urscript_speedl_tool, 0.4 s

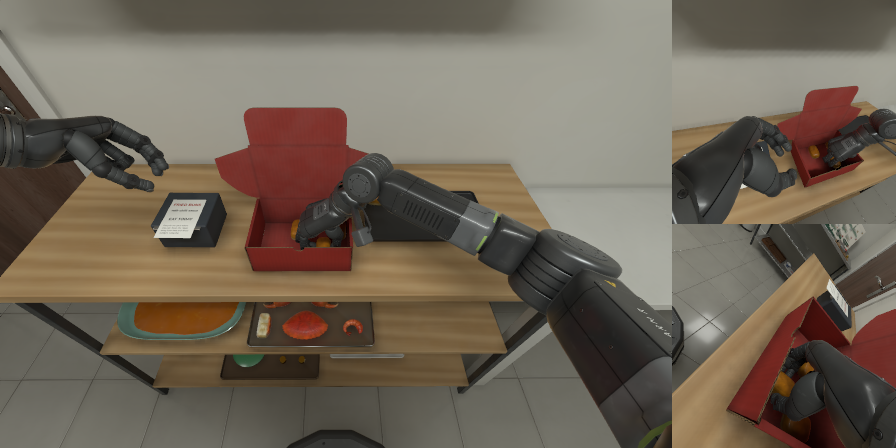R -27 531 417, 10 98 14, -99 11 -1, 28, tips 15 26 124, 24 69 125, 6 69 124, -10 42 58, -21 41 52. L -274 282 358, 64 77 0, 0 0 -100, 26, tips 15 -26 124, 23 -67 125, 6 -67 125, -10 -40 66, -21 -39 59. Base. Head 0 46. Camera 555, 0 74 68, 100 0 0

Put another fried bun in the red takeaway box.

speedl(in_tool([0.000, 0.000, 0.000, 0.00, 0.00, 0.00]), a=5) # right
rq_move(167) # right
set_thumb([-0.001, -0.016, 0.002]) # right
set_index([0.001, 0.014, 0.002]) # right
set_middle([0.000, 0.011, 0.001]) # right
set_ring([0.000, 0.000, 0.000]) # right
set_little([0.000, 0.000, 0.000]) # right
speedl(in_tool([0.000, 0.000, 0.000, 0.00, 0.00, 0.00]), a=5) # left
rq_move(185) # left
set_thumb([0.000, 0.000, 0.000]) # left
set_index([0.000, 0.000, 0.000]) # left
set_middle([0.000, 0.000, 0.000]) # left
set_ring([0.000, 0.000, 0.000]) # left
set_little([0.000, 0.000, 0.000]) # left
set_base([0.000, 0.000, 0.000])
set_head([0.00, 0.00])
